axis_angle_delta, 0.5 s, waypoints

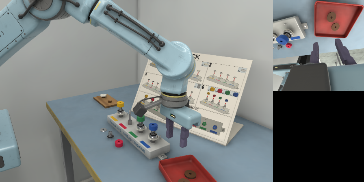R 527 -410 115, 0 1 -100, 1 -100 -1, 41. Camera 161 -805 427, 51 79 -34, 84 -54 0

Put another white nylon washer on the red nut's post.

position: 2.2 19.7 0.2; rotation: -0.02 0.03 1.00 4.8
